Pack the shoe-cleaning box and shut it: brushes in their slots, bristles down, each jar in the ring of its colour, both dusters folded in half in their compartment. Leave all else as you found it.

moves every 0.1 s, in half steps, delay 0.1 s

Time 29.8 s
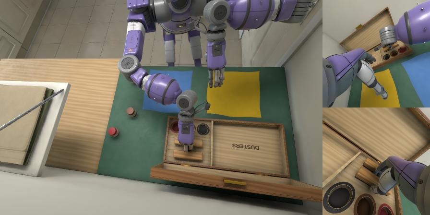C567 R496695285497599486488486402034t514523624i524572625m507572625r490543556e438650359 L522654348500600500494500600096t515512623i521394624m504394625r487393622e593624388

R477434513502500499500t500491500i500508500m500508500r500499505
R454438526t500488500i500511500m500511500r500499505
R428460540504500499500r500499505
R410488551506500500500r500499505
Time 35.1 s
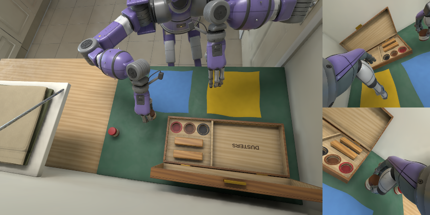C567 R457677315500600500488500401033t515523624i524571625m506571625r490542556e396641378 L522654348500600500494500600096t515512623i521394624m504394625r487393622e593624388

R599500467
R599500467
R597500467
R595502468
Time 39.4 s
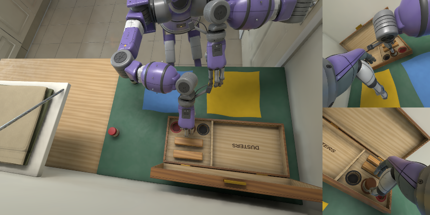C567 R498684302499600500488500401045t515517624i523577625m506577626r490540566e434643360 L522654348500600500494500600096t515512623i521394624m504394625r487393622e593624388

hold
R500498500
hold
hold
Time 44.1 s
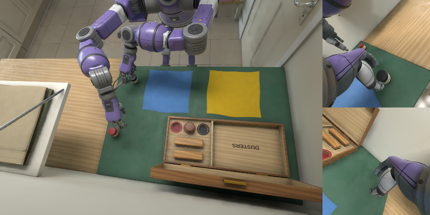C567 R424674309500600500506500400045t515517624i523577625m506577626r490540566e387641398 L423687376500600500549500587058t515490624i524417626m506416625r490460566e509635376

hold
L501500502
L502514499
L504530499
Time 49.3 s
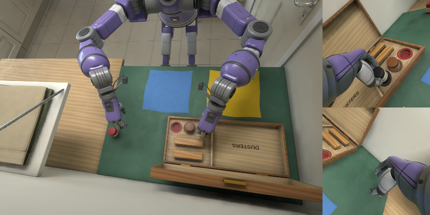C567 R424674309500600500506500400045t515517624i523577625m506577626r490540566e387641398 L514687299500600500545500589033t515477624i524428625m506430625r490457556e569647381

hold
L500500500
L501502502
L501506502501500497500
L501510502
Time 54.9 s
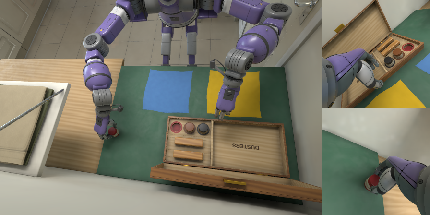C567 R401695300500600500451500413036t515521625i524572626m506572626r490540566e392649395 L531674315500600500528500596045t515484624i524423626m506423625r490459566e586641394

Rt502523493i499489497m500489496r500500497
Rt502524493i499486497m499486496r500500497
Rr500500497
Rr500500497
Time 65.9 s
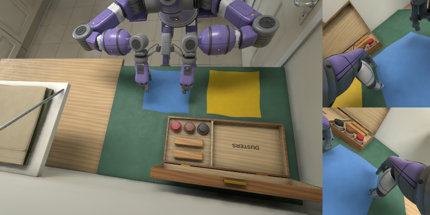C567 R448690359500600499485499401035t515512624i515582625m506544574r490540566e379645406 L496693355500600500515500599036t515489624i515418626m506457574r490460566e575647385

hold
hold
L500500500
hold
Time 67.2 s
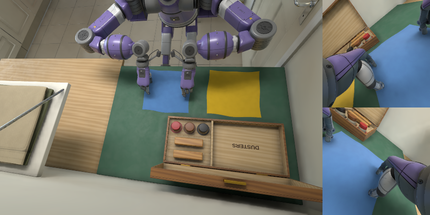C567 R446703362500600500485500401036t515512624i515583625m506544574r490540566e377652408 L496703355500600499515501599037t515489624i515418626m506456574r490460566e575651385

R500502500 L500504500
R500504500
R500506500 L500506500
R500508500 Lt500499500i499500499
Rt500499501i500499500
hold
R500506500t500506500i500495500 Lt500495500i500505500
Rt500504500 L502506499
Ri500495500 Li501505501
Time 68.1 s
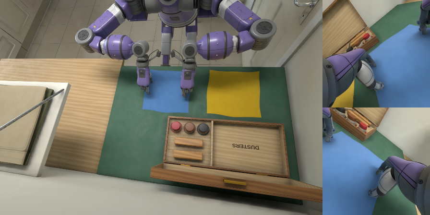C567 R446703362500600500485500401036t515512625i515582625m506544574r490540566e377652408 L496703355500600500515500599037t515489624i514418625m506456574r490460566e575651385

Rt500504500i500495500 Li501505500
Ri500495500
R497506499i500495500 L500508500t501500500i500505500
Rt500505500i500495500 Li500505500
Ri500495500
Rt500501500i500494500 Li500505500
L501506502t500499500
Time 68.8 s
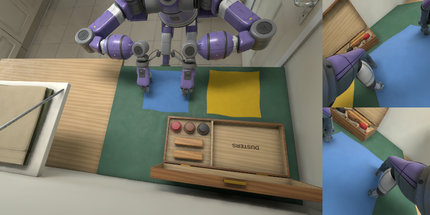C567 R446703362500600500486500401034t515511625i515577626m506543574r490540566e377652408 L496703355500600499515501599035t515489624i515422625m506456574r490460566e575651385

Rt500501500i501493500 Li500505500
Rt500501500
R499506503i501497500 L503508501i501506500
Rt500508499i501491498m500500499r500500499
Rt500515498i501484496m500500497r500500497 Li501501500
Rt501520497i502480495 L501508502t501492500i501508499m500500499r500500499
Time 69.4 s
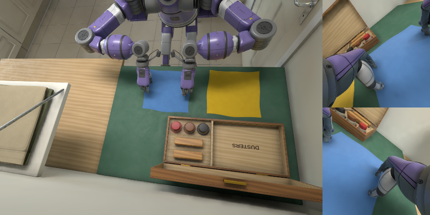C567 R446703362500600500486500401031t516512624i516573625m506543574r490540565e377652408 L496703355500600499515501599035t515490624i515422626m506456574r490460566e575651385

R499506498t501519498i502486497m500500497r500500497 Lt501485499i501515498m500500497r500500497
Rt501516497i501491498m500500497r500500497 Lt501481498i502520496
Rt500514498i500494499m500500497 Lt501481497i502518496m500500497r500500497
Rt500511498i500494499m500500497r500500497 Lt502481497i502512497m500500497r500500497
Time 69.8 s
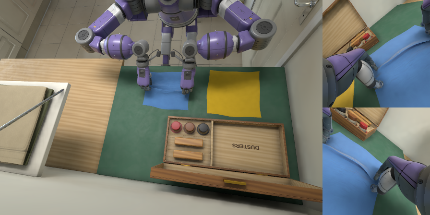C567 R446703363500600500486500401005t516529622i517554621m506543569r490540561e377652408 L496703356500600500515500599022t515484624i516437623m506456571r490460563e575651385

Rt500509498i500495499m500500497r500501497 Lt502483497i501507499m500500497
Rt501509498i501494499m500500497 Lt501486497i500506499m500500497r500500497
Rt501508498i501495499m500500497r500501498 Lt501488498i500505499m500500497
Rt501508498i501494499r500501498 Lt500490498i500506499m500500497r500499497
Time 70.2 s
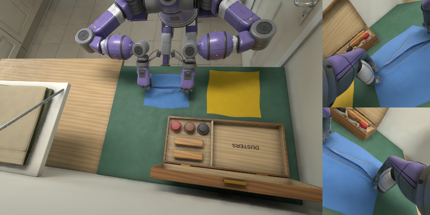C567 R446704363500600500486500401000t516535622i518549621m506543566r490541558e377653408 L496703355500600500515500599002t516468622i517445622m506456568r490460560e575651385

Rt501509498i501494499m500501498 Li501507498m500500497
Ri501494498r500501499 Lt500491498i501508498m500500497r500499498
Rt501509498i501493498m500501499r500501499 Lt500490498i501508498m500499498r500499498
Rt501510497i501492497m500501499r500501499 Li501508498
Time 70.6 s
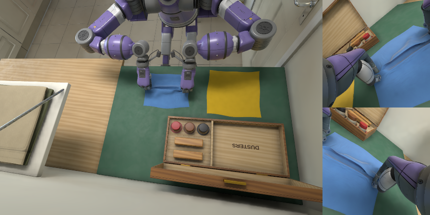C567 R446704363500600500486500401000t516537622i518548622m506544563r490542556e377653408 L496703355500600500515500599000t516466622i517447622m506456564r490459557e575651385

Lt500489497i501509497m500499499r500499499
R499500498t499500502i498505503m500499511r500497510 L499500498t501488496i502510496
Ri499504503 Li502511496
R500502500t499501502
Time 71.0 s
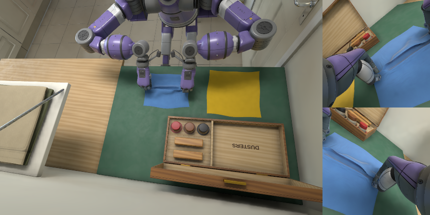C567 R446703362500600500486500401000t516537623i517550624m506544568r490541561e377653408 L496703355500600500515500599000t516465623i517449623m506455562r490457556e575651385

Rt499504501i500498500 L500504500t500488496
Rt499504500i500497499m500500501 Lt500487496
Rt499505500i500496499
Rt500507500
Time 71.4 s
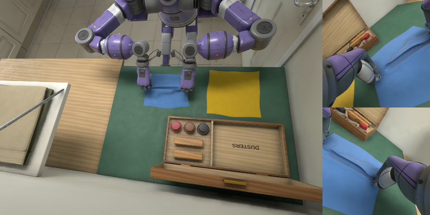C567 R447703363500600500485500401000t516538625i517551625m506544574r490540566e377652408 L496703355500600500515500599000t516465623i517449623m506455562r490457556e575651385

R497502499 L500500500t500486496i501510496
R497494499t500508499i501496499 L500486500
R497482499t500509497i501493498m500500499 L501470497i502510496
R498470501t501517494i503484494m500500497r500501498 L506460498i502511496
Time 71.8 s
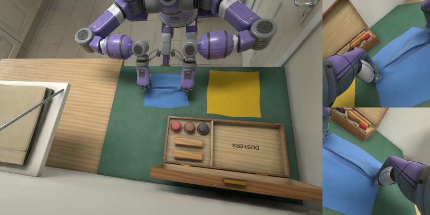C567 R446702362500600500485500401000t515541626i517552626m506543574r490540566e377652408 L496701355500600500515500599000t516464623i517449623m506455562r490457556e575651385

R496468501t502522492i504479491r500500497 L510462498
R494470500t502522492m500500497r500500497 L508478499t501486495
R494474500m500500497r500500497 L502492499i502512495
R496484500t501502499i500501500m500500497r500500497
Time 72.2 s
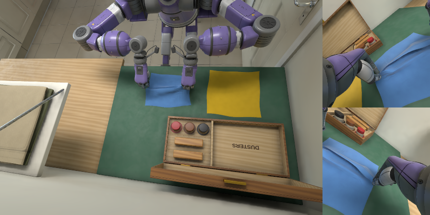C567 R445695362500600500485500401000t514542626i517550625m506544571r490540563e376649409 L497695355500600500515500599000t516464624i517450624m506455562r490457556e577647386

R498494501m500500499r500501499
Rt502508497i501493498m500500502r500500501 Lt500485495
Rt501509497i501490497m500500497r500501498
Rt501506498i501494498m500500497r500501498
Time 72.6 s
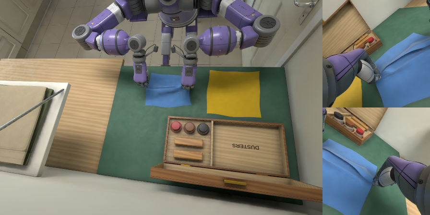C567 R445694363500600500485500401000t514542625i516553626m506544570r490541562e375648409 L497695355500600500515500599000t516465624i517450624m506455562r490457556e577647386

Rt501504499i501495499m500500498 Li502512495
Rt501494500i500507501m500500502r500500502
Rt501479500i498526502m500500506r500499505 Lt500484495
Rt500468499i498530500m500500506r500499506 Li502512495
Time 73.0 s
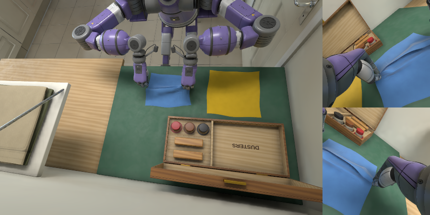C567 R445694363500600500485500401000t514539625i517554626m506544568r490541560e375648409 L497695355500600500515500599000t516465624i517450624m506455562r490457556e577647386

Rt500474499i499526499m500500505 Lt501484494
Lt501483494i503513495
Ri500505499
Li502514494
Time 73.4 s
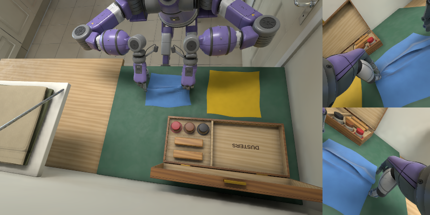C567 R445694363500600500485500401039t515510625i515584626m506543574r490541566e375648409 L497695355500600500515500599000t517464624i520450625m506455562r490457556e577647386

hold
hold
Li493510495
Lt504489496
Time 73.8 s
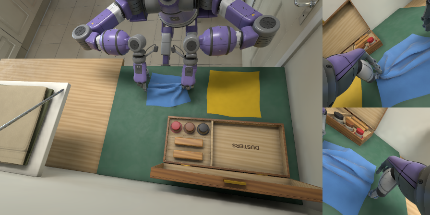C567 R445694363500600500486500401040t515509624i515584625m506543574r490541566e375648409 L497695355500600500515500599000t512458622i525453624m506455562r490457556e577647386

Li496511495
Li502515493
hold
hold
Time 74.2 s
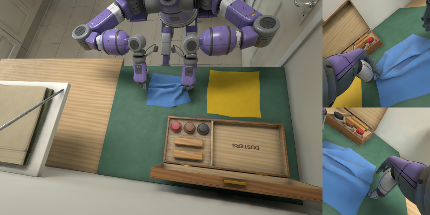C567 R445694363500600500486500401040t515509624i515584625m506543574r490541566e375648409 L497695355500600500515500599000t508458621i521451625m506455562r490457556e577647386

hold
R506524498 Li498513494
R510544498
R508546499
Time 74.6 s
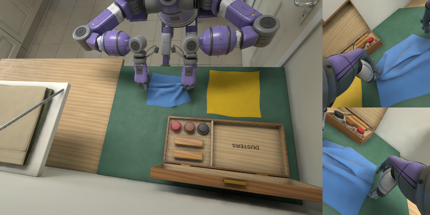C567 R446697362500600500486500401040t515509624i515584625m506543574r490541566e376649409 L497695355500600500515500599000t509458622i521452624m506455562r490457556e577647386

R504532499
R500520500
hold
hold
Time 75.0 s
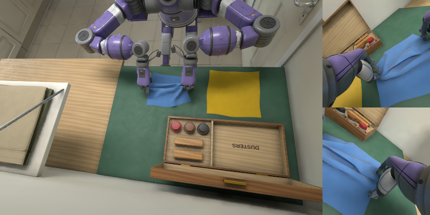C567 R446703362500600500485500401040t515509624i515584625m506543574r490541566e377653408 L497695355500600500515500599000t509458622i521452624m506455562r490457556e577647386

hold
R500502500
R500504500
R500506500t500501500
hold
R500508500
Rt501504500i500497500
R500506500t501505500i500495500
hold
Ri500495500
Rt500501500i500495500
Ri500495500
Ri500495500
Rt501501500
R499508503i501495500
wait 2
Ri500495500
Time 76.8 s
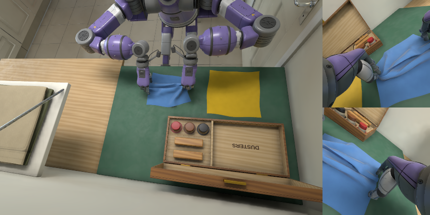C567 R446703362500600500485500401039t515508624i515581626m506543574r490541566e377653408 L497695355500600500515500599000t509458622i521452624m506455562r490457556e577647386

R501506502i500499500
Rt501508500i501494499m500500499
Rt501515500i501487499m500500497r500500497
R501508502t502520498i502482497
Rt501521498i501484497m500500497r500500497
Rt502521497i501488497m500500497r500500497
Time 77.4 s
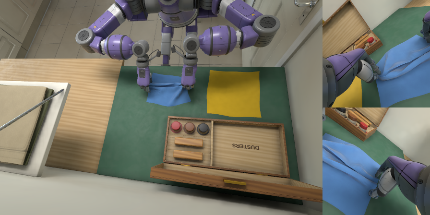C567 R447703363500600500486500401028t514512624i516567624m506543571r490541563e377653408 L497695355500600500515500599000t509458622i521452624m506455562r490457556e577647386

Rt502520497i501493499m500500497
Rt502518497i501494499m500500497r500500497
Rt501515498i500495500m500500497r500501497
Rt501513498i500494499m500500497
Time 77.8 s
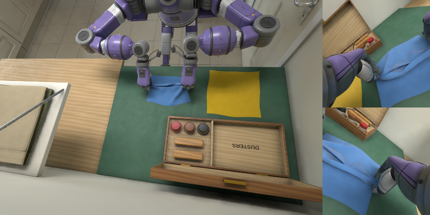C567 R447703363500600501486501401009t515526623i517557622m506543568r490541560e377653408 L497695355500600500515500599000t509458622i521452624m506455562r490457556e577647386

Rt501513498i500495499m500500497r500501497
R497504497t501513497i500494498r500501498
Rt501513497i500494499m500501498
R499504498t501511497i501494499r500501499
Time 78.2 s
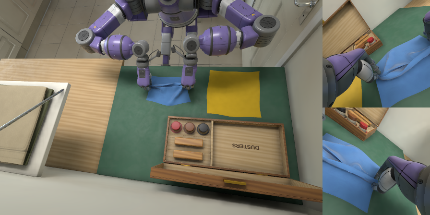C567 R446703362500600500486500401000t515533622i517553621m507543564r490542556e377653408 L497695355500600500515500599000t509458622i521452624m506455562r490457556e577647386

Rt502511497i501494499m500501499
Rt502512497i501493498
Rt502513497
Ri501492497
Rt502514496
Ri502491497
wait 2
R500504500t502514496i501490497
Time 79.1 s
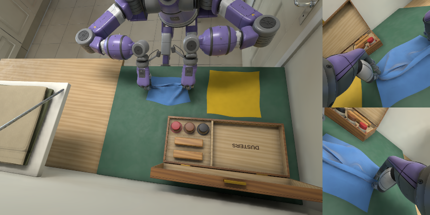C567 R446703362500600500485500401000t515534623i518552623m507545563r490543556e377653408 L497695355500600500515500599000t509458622i521452624m506455562r490457556e577647386

hold
Rt502515495i501490496
Rt502516495i502489496
R500500500
R500494500
R500486500t502517494i501489495
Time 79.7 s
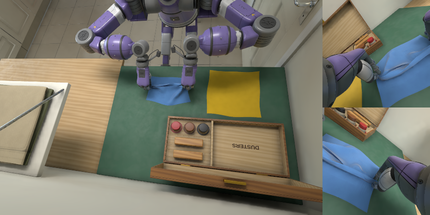C567 R446703362500600500485500401000t515535624i518551624m507545563r490543556e377653408 L497695355500600500515500599000t509458622i521452624m506455562r490457556e577647386

R498478501i501488495
R494472502
R492470501
R488472502
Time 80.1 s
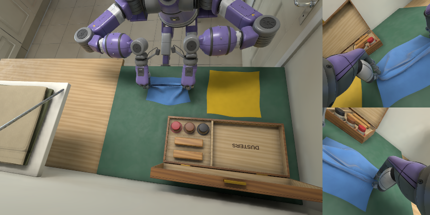C567 R446699362500600500486500401000t514536624i517551624m507545563r490543556e376651409 L497695355500600500515500599000t509458622i521452624m506455562r490457556e577647386

R492482501
hold
hold
hold
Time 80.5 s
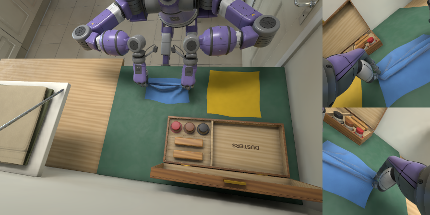C567 R444695363500600500486500401000t514536624i517551624m507545563r490543556e375649410 L497695355500600500515500599000t509458622i521452624m506455562r490457556e577647386

R504476499 L496476501
R508448499 L492448501
R509426496498500501500 L489426500498500501500
R509418495494500502500 L489416498494500500500
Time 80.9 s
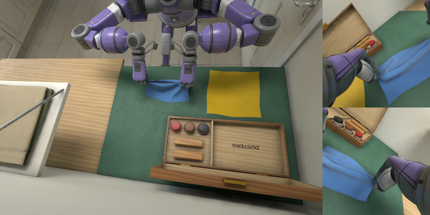C567 R445687362500600500485500401000t514536624i517551624m507545563r490543556e376646409 L496687355500600500515500599000t509458622i521452624m506455562r490457556e576645386

R504414488488500502500 L492414490485500501500e494454500
R500416483480500503500 L495416482480500503500
R497426482475500503500e501462504 L497426480478500504500
R498434479475500503500 L496434478476500505500
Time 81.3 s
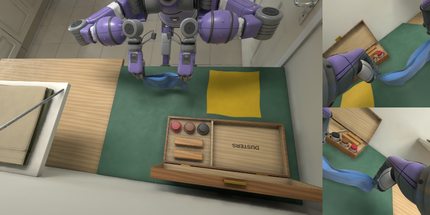C567 R446669359498599489486488402000t514536624i517551624m507545563r490543556e378638408 L495669352498599488515512598000t509458622i521452624m506455562r490457556e574636385

R497450482480500503500 L496450484480500503500
R497464486484500502500 L498462488484500502500
R497480493490500502500 L499480492490500502500
R499492496
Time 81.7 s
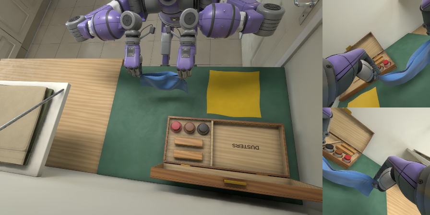C567 R445659355497597475486475404000t514536624i517551624m507545563r490543556e378633409 L494659348496597475514526596000t509458622i521453624m506455562r490457556e574632386

hold
hold
hold
B500500501
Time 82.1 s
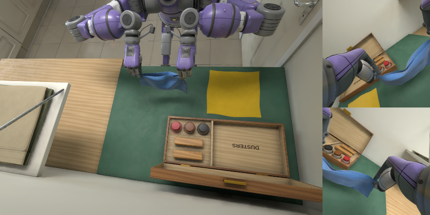C567 R445659355496597474486474404000t514536624i517551624m507545563r490543556e378633409 L494659348496597474514526595000t509458622i521453624m506455562r490457556e574632386

B504496507
B511488517
B518480529
B524475539
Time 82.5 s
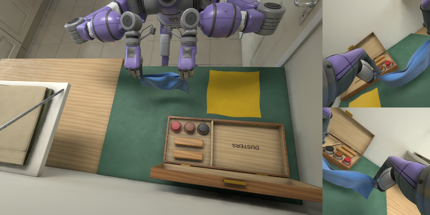C567 R446659351497597474489474404000t514536624i517551624m507545563r490543556e377633405 L495659346497596474511526596000t509458622i521453624m506455562r490457556e574632387

L497500499 B528471546
B529470547
B528471546
B524475540
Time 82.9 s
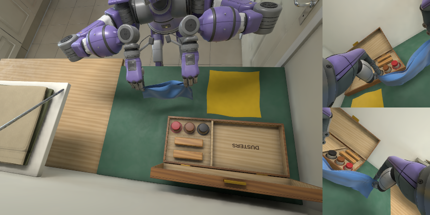C567 R450659336501597474502474403000t514536624i517551624m507545563r490543556e375633381 L499659337500597474498526596000t508458622i521453624m506455562r490457556e572632388

B519480531
B512488520
hold
hold
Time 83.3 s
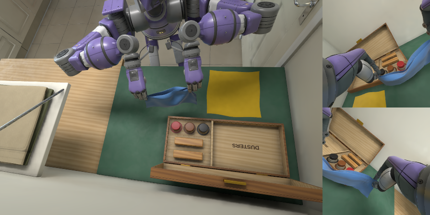C567 R454659327503597474510474404000t514536624i517551624m507545563r490543556e375633363 L503659332503597474490526596000t508458622i521453624m506455562r490457556e571632389

hold
hold
hold
hold
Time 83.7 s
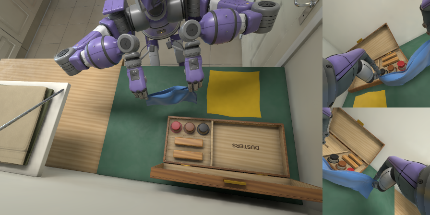C567 R454659328503597474510474404000t514536624i517551624m507545563r490543556e376633363 L503659333503597474490526596000t508458622i521453624m506455562r490457556e571632390

R501500502
hold
hold
hold
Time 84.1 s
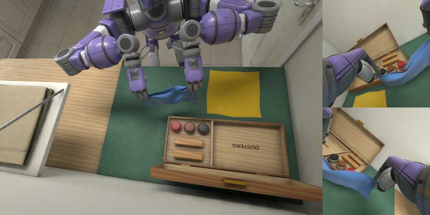C567 R454659328503597474510474404000t514536624i517551624m507545563r490543556e375633363 L503659333503597474490526596000t508458622i521453624m506455562r490457556e571632390

hold
hold
hold
hold
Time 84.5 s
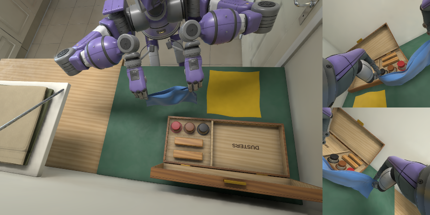C567 R454659328503597474510474404000t514536624i517551624m507545563r490543556e375633363 L503659333503597474490526596000t508458622i521453624m506455562r490457556e571632390

hold
hold
hold
hold
hold
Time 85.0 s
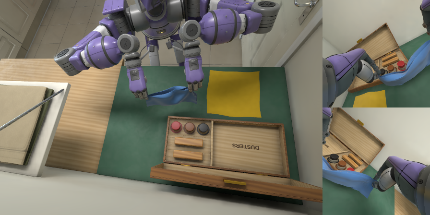C567 R454659328503597474510474404000t514536624i517551624m507545563r490543556e375633363 L503659333503597474490526596000t508458622i521453624m506455562r490457556e571632390

hold
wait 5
R518500487497500497500 L518500485497500497500
R538502471494500496500 L538502466494500496500
R556504455492502495500 L556504451493502494500
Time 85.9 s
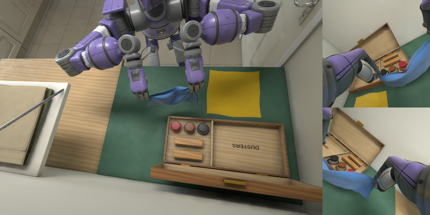C567 R457659326504596473510472404000t514536624i517551624m507545563r490543556e377633362 L505659330504596472491528596000t508458622i521453624m506455562r490457556e572633390

R566502447490502491500 L568502442490502491500
R571502445488500490500 L573502438488500490500
R572502443488500490500 L574504435488500492500e523516528
R572504443488502490500 L574504435488502492500e518510525
